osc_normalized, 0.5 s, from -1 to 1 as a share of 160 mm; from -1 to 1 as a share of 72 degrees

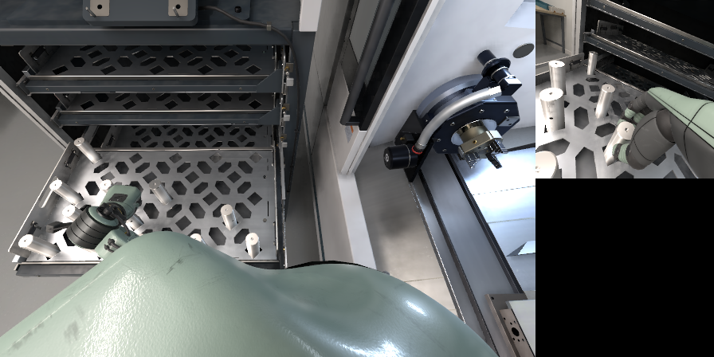R -3 590 117, -16 21 -96, 70 71 4, 29, tips 20 32 148, 31 80 150, 8 80 150, -14 52 68. Base. Head 45 57. Camera 79 51 811, 38 38 -84, 71 -71 0

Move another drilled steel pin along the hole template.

[-0.003, -0.003, -0.017, 0.000, 0.000, 0.000, 0.37, -0.017, -0.202, 0.053, 0.013, 0.105, 0.023, 0.003, 0.116, 0.033, 0.000, 0.000, 0.000, 0.000, 0.000, 0.000, 0.000, 0.000]
